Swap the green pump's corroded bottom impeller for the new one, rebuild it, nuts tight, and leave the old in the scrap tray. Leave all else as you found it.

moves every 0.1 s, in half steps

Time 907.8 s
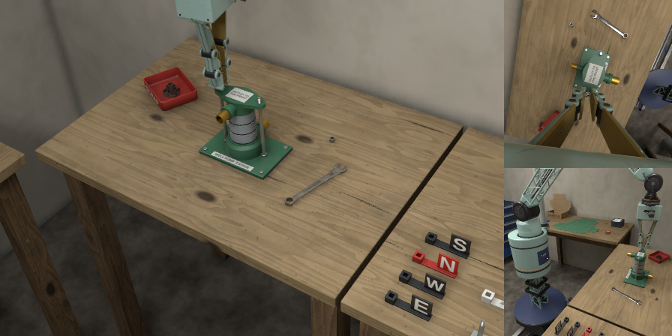C542 R469704549500600500449500414011e419552467

R500500500500582500500
R500500500500582500500
R500500500500582500500
R500500500500582500500
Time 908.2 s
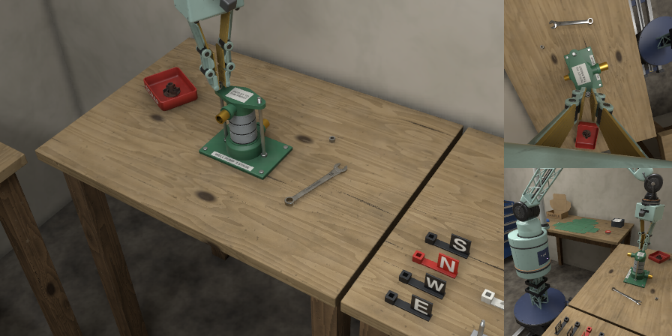C542 R469704549500600500408500460011e419552467

R500500500500582500500
R500500500500582500500
R500500500500580500500
R500500500500580500500
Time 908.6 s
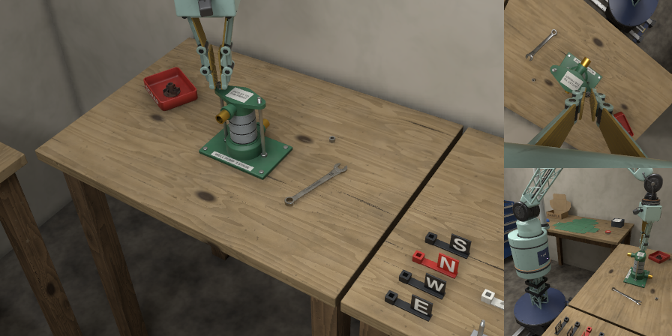C542 R469704549500600500402500520011e419552467

R500500500500582500500
R500500500500582500500
R500500500500582500500
R500500500500582500500
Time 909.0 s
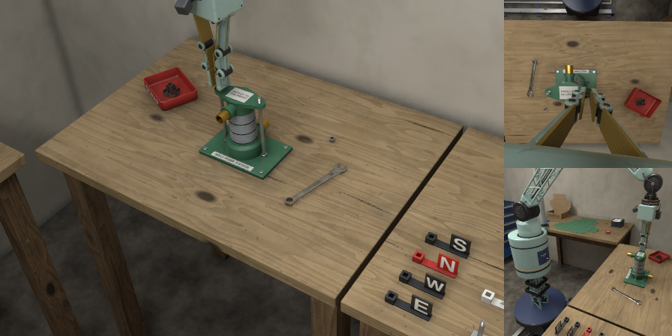C542 R469704549500600500432500574011e419552467

R500500500500582500500
R500500500500582500500
R500500500500582500500
R500500500500582500500
